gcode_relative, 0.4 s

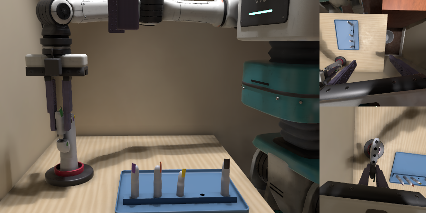R 603 -83 157, 0 0 -100, -98 19 0, 20. L 490 236 377, 0 0 -100, 0 100 0, 128. Base. Camera 538 687 351, -22 -96 -20, -98 22 1

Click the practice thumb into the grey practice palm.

T1 G91 G1 X0.0 Y-0.6 Z-9.8 A0.0 B0.0 C0.0 S0.0
